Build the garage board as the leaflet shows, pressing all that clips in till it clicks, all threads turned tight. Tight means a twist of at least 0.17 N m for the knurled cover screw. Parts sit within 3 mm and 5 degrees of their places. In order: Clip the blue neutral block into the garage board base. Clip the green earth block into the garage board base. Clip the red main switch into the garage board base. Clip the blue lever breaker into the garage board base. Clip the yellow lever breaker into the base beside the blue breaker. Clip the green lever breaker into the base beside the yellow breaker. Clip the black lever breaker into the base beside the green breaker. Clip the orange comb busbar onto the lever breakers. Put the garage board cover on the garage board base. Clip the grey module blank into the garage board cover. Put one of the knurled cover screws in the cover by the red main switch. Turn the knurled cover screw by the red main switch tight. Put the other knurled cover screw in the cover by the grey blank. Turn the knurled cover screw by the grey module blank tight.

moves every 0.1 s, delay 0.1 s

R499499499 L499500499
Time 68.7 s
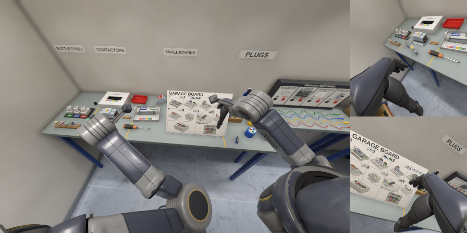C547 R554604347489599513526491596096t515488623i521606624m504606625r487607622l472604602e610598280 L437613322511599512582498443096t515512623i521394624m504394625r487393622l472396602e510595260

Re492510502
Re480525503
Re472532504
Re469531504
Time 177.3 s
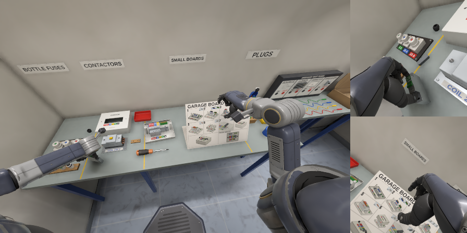C547 R556594350489592537472462588040t515509624i515584625m506544574r490541566l478540559e595619270 L381664324494600501597506477026t515483624i515428625m507457571r490460563l479461557e378577256

L500489499m500500497r500500497l500500498
L500479499i502513497m500500497r500500497l500500498e497487499
L501466499e495479497
L501455499m500500497r499499498l500499498e495473496
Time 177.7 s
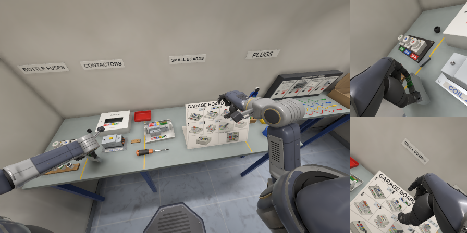C547 R556594350489592537472462588040t515509624i515584625m506544574r490541566l478540559e595619270 L381660323494600501597506477026t515483624i514428626m507457567r491460559l479460554e378574255

L503449500e495471494
L508450503500502500500e497473497
L521461511500507500500m500499499r500499499l500499499e501481508
L534473519500511500500e505486519
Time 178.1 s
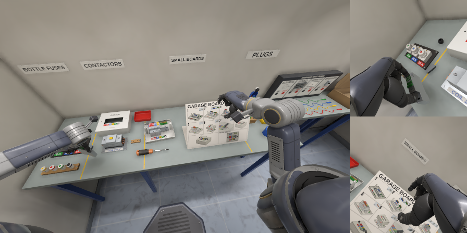C547 R556594350489592537472461588040t515509624i515584625m506544574r490541566l478540559e595619270 L383639324494600501597506476026t515483624i515428625m507457564r490459557l478459552e376562253

L543486524500514500500e508495527
L546495526500515500500m500499499r500499499e511501531
L547499526500515500500e514504534
L546499525500515500500e516503533
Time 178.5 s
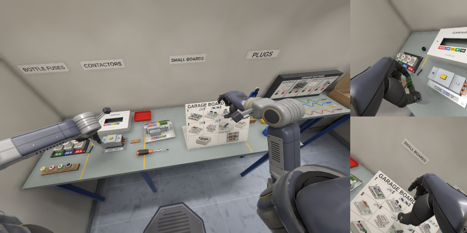C547 R556594350489592537472462588040t515509624i515584625m506544574r490541566l478540559e595619270 L402632336495600502589506455026t515483624i515428625m507455563r490458556l478458551e381560267

L546499525501516500500e517502530
L546499525501516500500e519504530
L546499525500515500500e521505530
L546500526500515499500e524503530
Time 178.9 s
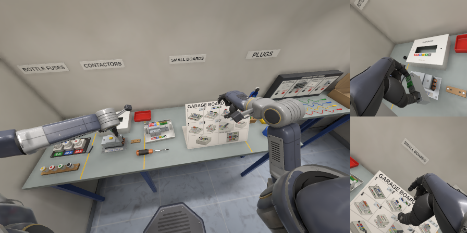C547 R556594350489592537472462588040t515509624i515584625m506544574r490541566l478540559e595619269 L420632346495600504578506438026t515483624i515428625m507455563r490457556l478458551e386561278

L546500526500516499500e525502528
L545499525501516500500e526503526
L545499525501515500500e526503524
L545498525501515500500e528504523
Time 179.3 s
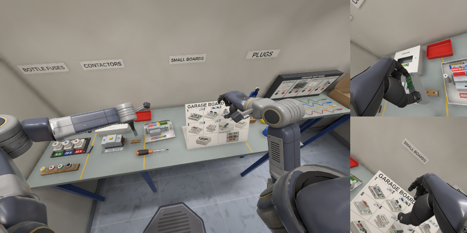C547 R556594350489592537472462588040t515509624i515584625m506544574r490541566l478540559e595619269 L440633358496600504561506421026t515483624i515428625m507455563r490457556l478458551e397562290

L546498525500515499500e528503521
L546499525500515499500e530502520
L545501525501515500500e531506518
L543505524501515500500e530508515
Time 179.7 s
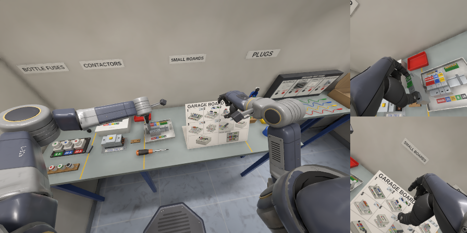C547 R556594350489592537472462588040t515509624i515584625m506544574r490541566l478540559e595619270 L461632370498600504542505409026t515483624i515428625m507455563r490457556l478458551e409562299

L534520519501512500500e528514512
L524533513501508499500e524521508
L512540506501504499500e518525504
L502540501e511523500
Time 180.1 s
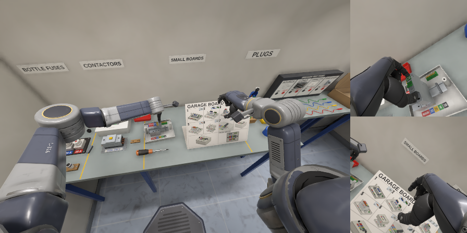C547 R556594349489592537472461588040t515509624i515584625m506544574r490541566l478540559e594619269 L477643379498600505524505403026t515483624i515428625m507455563r490457556l478458551e423571305

L498533498
L497522498500500500500
L499511498
hold
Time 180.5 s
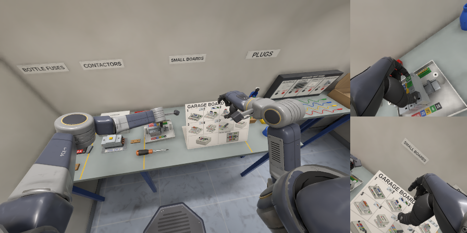C547 R556594349489592537472462588040t515509624i515584625m506544574r490541566l478540559e595619269 L477656379498600505523506403026t515483624i515428625m507455563r490457556l478458551e426577305

hold
hold
hold
hold
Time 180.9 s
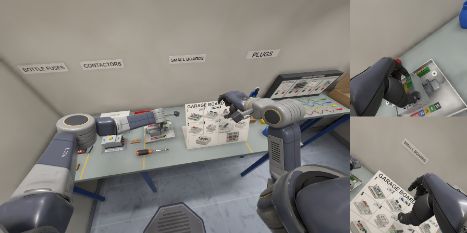C547 R556594349489592537472461588040t515509624i515584625m506544574r490541566l478540559e594619269 L477656379498600505523506403026t515483624i515428625m507455563r490457556l478458551e426577305

L498498499
hold
hold
L499499498
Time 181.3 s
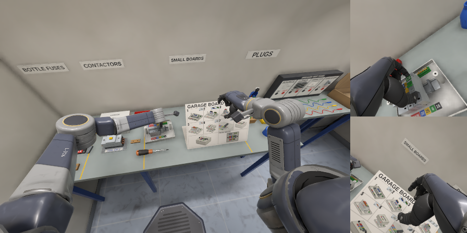C547 R556594349489592537472461588040t515509624i515584625m506544574r490541566l478540559e594619269 L477656379498600505523506403026t515483624i515428625m507455563r490457556l478458551e425577305

hold
L499500499
L499503499501501500500
L498506498
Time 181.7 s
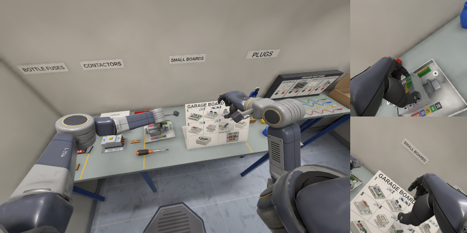C547 R556594350489592537472461588040t515509624i515584625m506544574r490541566l478540559e594619269 L477656379498600505523506403026t515483624i515428625m507455563r490457556l478458551e425577305

L497507498501501500500
L498506499
L499505499
L500504499
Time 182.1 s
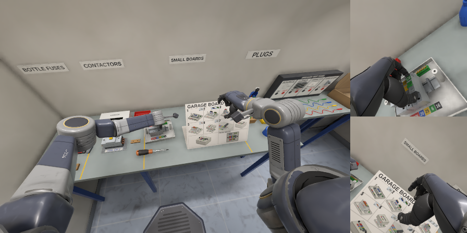C547 R556594349489592537472462588040t515509624i515584625m506544574r490541566l478540559e594619269 L476659379498600507522507403026t515483624i515428625m507455563r490457556l478458551e425579304

L500504499
L499504498
hold
hold
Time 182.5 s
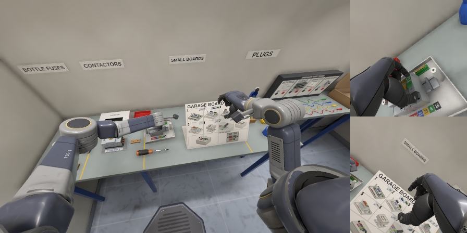C547 R556594350489592537472461588040t515509624i515584625m506544574r490541566l478540559e594619269 L476661379498600507522507403026t515483624i515428625m507455563r490457556l478458551e426581304

hold
L500502499500499500500
L500503498
L499507496500499500500e504502501
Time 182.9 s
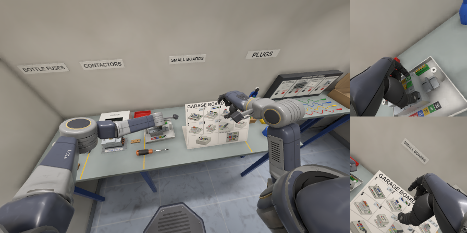C547 R556594350489592537472461588040t515509624i515584625m506544574r490541566l478540559e594619269 L476661379498600507523507403026t515483624i515428625m507455563r490457556l478458551e426581304

L499512495e504504500
L499516495e504507499
L499519495
L498521496
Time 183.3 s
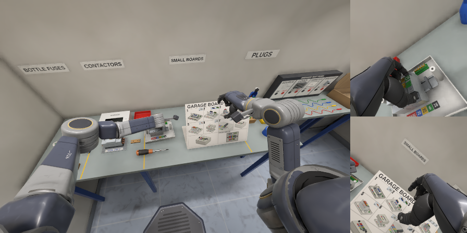C547 R556594350489592537472461588040t515509624i515584625m506544574r490541566l478540559e594619270 L476662380498600508523508403026t514482624i515428625m507455563r490457556l478458551e426581305

L498523496
L498524495
L498522496
L498515498
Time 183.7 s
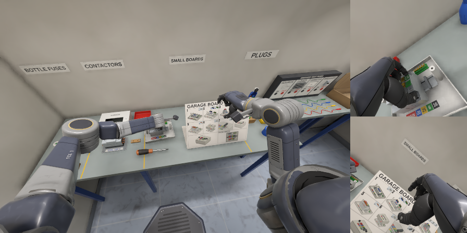C547 R556594351489592537472461588040t515509624i515584625m506544574r490541566l478540559e594620271 L476662380499600508523508403026t514481623i514427625m507455563r490457556l478458551e426582306

L498507500
L498501501
L498496501
L498495499
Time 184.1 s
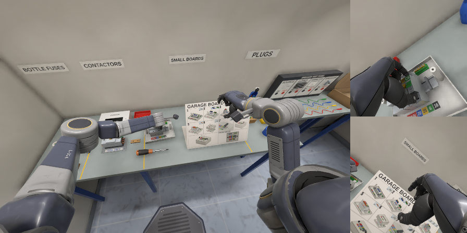C547 R556594350489592537472462588040t515509624i515584625m506544574r490541566l478540559e594619270 L476661379498600506523506403026t514483624i515428625m507455563r490457556l478458551e426581304

L499495498
L499495499
hold
hold
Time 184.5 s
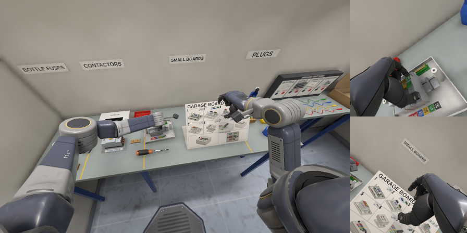C547 R556594350489592537472461588040t515509624i515584625m506544574r490541566l478540559e595619269 L476660379498600507523507403027t515483624i515428625m507455563r490457556l478458551e426580304

hold
hold
hold
L500500498
L501501498
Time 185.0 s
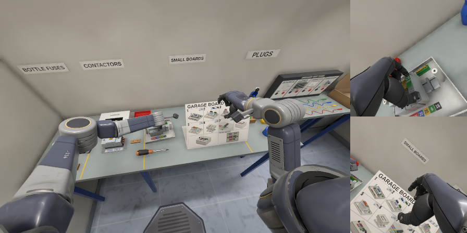C547 R556594350489592537472462588040t515509624i515584625m506544574r490541566l478540559e594619269 L476660379498600507523507403026t515483624i515428625m507455563r490457556l478458551e426580304

hold
hold
L499501498
hold
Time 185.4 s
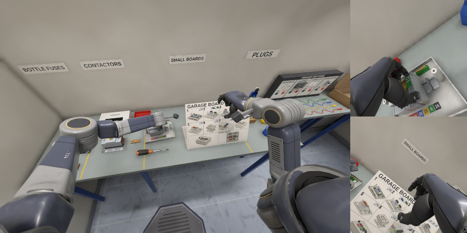C547 R556594350489592537472461588040t515509624i515584625m506544574r490541566l478540559e594619269 L476660379498600507523507403026t515482624i515428625m507455563r490457556l478458551e426580304

L499503498
L500507498e504501501
L500512497
L500517495
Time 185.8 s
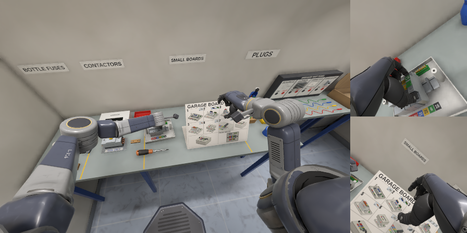C547 R556594350489592537472461588040t515509624i515584625m506544574r490541566l478540559e594619270 L476661380498600507523508403026t514482624i515427625m507455563r490457556l478458551e426580305

L500523494
L499528494
L499533494
L499536493
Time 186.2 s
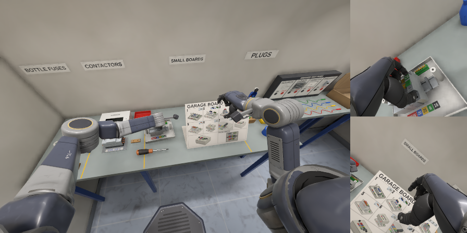C547 R556594351489592537472461588040t515509624i515584625m506544574r490541566l478540559e594620272 L476661381499600508523508403026t513480623i514424625m507455563r490457556l478458551e426582307

L499503504500500500500t503492500i503515498
Lt502497501i502513499m500500502r500500501l500500501
Lt501493500i501510499m500501503r500500502l501501502
Lt501490499i501510498
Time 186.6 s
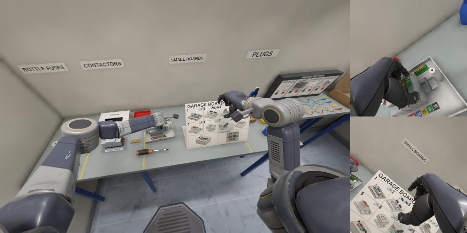C547 R556594350489592537472462588040t515509624i515584625m506544574r490541566l478540559e595619269 L477661380499600507523507403028t514484624i515429625m507455564r490458557l478458552e426581303

Lt502487499
L499500498501500500500t502486498i502511498m500500499l500500499
L499499500t501486498i502512497r500500499l500499499
L499499500500500501500i502513497m500499498r500499498
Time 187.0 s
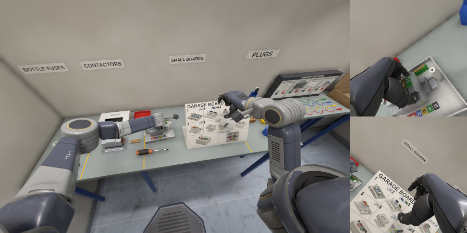C547 R556594350489592537472461588040t515509624i515584625m506544574r490541566l478540559e595619270 L477661380499600507523507403026t515483624i515428625m507456565r490458558l479459553e426582304

L499498500
L499497499
L499497499
hold
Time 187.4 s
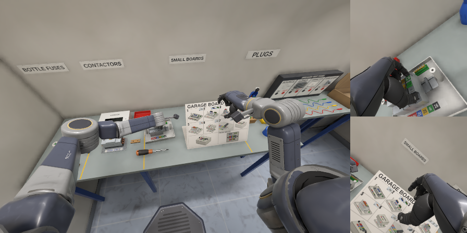C547 R556594350489592537472462588040t515509624i515584625m506544574r490541566l478540559e595619269 L476661379498600507523507403027t515484624i516429625m507455563r490457557l478458552e426581304

Lm500500499l500500499
R499500499
hold
L499495499
L499491499e500493502
L500489499
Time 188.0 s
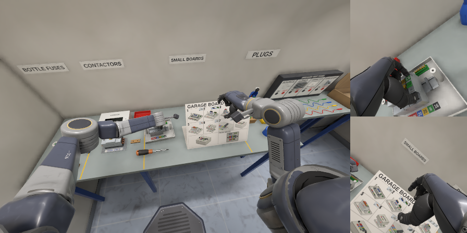C547 R556594350489592537472461588040t515509624i515584625m506544574r490541566l478540559e594619269 L476660380498600507523507403027t515484624i516429625m507455562r490457556l478458551e426581304

L500490498
L500493498
hold
hold
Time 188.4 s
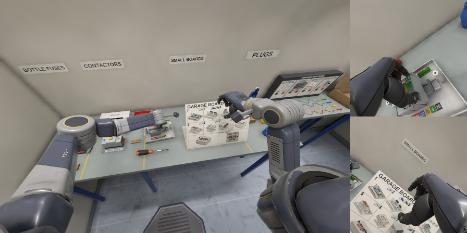C547 R556595350489592537472461588040t515509624i515584625m506544574r490541566l478540559e594619269 L476657380498600507523508403027t515484624i516429625m507455562r490457556l478458551e425579304

hold
L499500499499499500500
L498502500498499499500
L498503500497499498500
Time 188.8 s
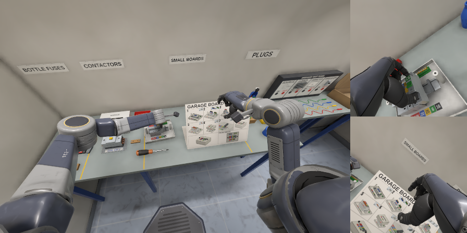C547 R556595350489592537472461588040t515509624i515584625m506544574r490541566l478540559e594619269 L477657380498600506524506403027t515484624i516429625m507455562r490457556l478458551e426579304

L498503499
L499504499499499499500
L498506499499499499500
L499506499
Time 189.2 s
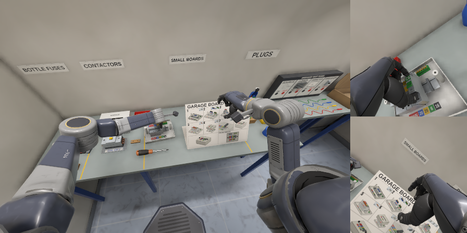C547 R556595350489592537472461588040t515509624i515584625m506544574r490541566l478540559e594619269 L476659380500600503525503403027t515484624i516429625m507455562r490457556l478458551e426580304

L499505499
L499504499
L499504498
hold
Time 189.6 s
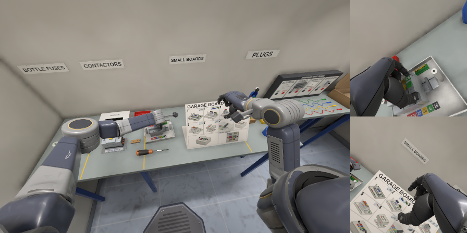C547 R556595350489592537472461588040t515509624i515584625m506544574r490541566l478540559e594619269 L476662380500600503525503403027t515484624i516429625m507455562r490457556l478458551e427581304

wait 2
L500502498
L500503498
L499507496
L499512495
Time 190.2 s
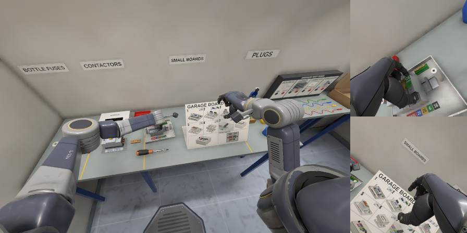C547 R556595350489592537472461588040t515509624i515584625m506544574r490541566l478540559e594620269 L476662380500600503525503403027t514484624i516429625m507455562r490457556l478458551e427582304

L499517494
L498521493e504507499
L498524493
L498526494
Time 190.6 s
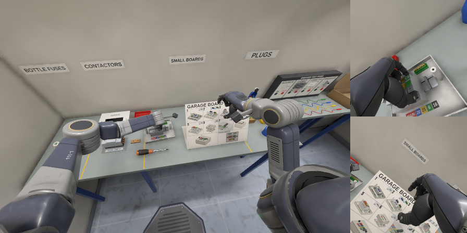C547 R556595350489592537472461588040t515509624i515584625m506544574r490541566l478540559e594620271 L476663381501600504525503403026t514481623i515426625m507455562r490457556l478458551e427582305

hold
L498525494
L498518496
L499510499
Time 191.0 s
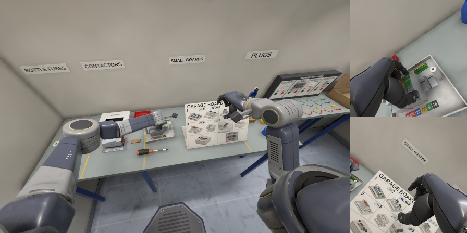C547 R556595351489592537472461588040t515509624i515584625m506544574r490541566l478540559e594620271 L476663381502600504525503403026t514481623i515426625m507455562r490457556l478458551e427582306

L499503500
L500497500
L500496499
L500495499t502486498i501513498
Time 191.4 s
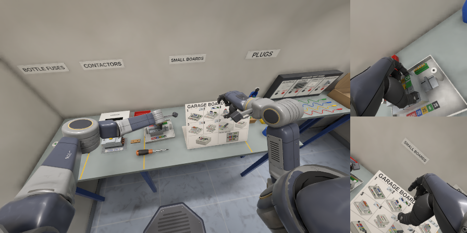C547 R556595350489592537472462588040t515509624i515584625m506544574r490541566l478540559e594619269 L476662380501600502526502403027t514483624i516428625m507455562r490457556l478458551e427581304

hold
hold
hold
R496500500500497499500t500496500i500504500 L500498499t501489499i501510498
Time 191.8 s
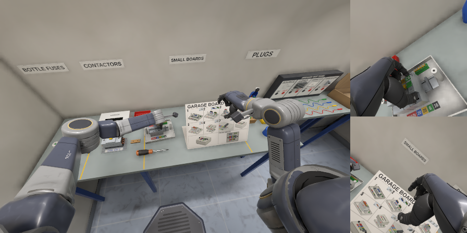C547 R556594349489592537472462588040t515509624i515584625m506544574r490541566l478540559e594619269 L476662380500600503525502403027t514483624i515428626m507455562r490457556l478458551e427581304

R491501502500494497500 L500500498t500496500i500503500
R486502505501491495500i500504500 Lt500501500i500499500
R483502508501488494500 L499498499t500502500i500498500
R480502510500486493500 L499490499t500504500i500497500
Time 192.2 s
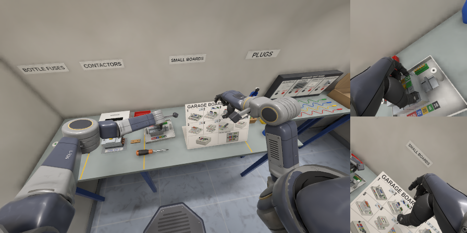C547 R553595351490593536464463585045t515505624i515588625m506544574r490541566l478540559e595618271 L476662380500600503525503403028t514484624i515427626m507455562r490457556l478458551e427582304

R479503511500485492500 L498480498t500504500i500496500e494486502
R478503510501485493500 L495468496t500506500i500492500m500501505r500502503l501502502
R478502509501485493500 L491460492501501500500t501503500m500502507r500501503l501502505
R480502508501486493500 L483459484503502501500t501501500m500502508r500502507l500501504
